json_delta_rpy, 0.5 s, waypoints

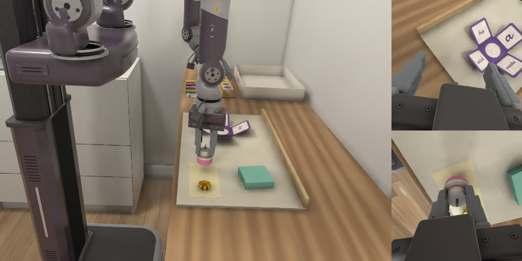R 373 -171 73, -1 0 -100, 99 -17 -1, 28. L 440 239 148, 55 -53 -64, -70 -71 -2, 94. Base. Camera 330 -944 517, 2 89 -45, 100 1 4

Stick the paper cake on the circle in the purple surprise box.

{"right": {"position": {"x": 29.5, "y": 90.2, "z": 30.0}, "rotation": {"roll": 0.0, "pitch": -0.2, "yaw": -0.2}, "grip": 0.28}, "left": {"position": {"x": -0.2, "y": 0.6, "z": -0.6}}, "base": {"forward": 0.1, "left": 0.1, "turn_left": 0.0}}
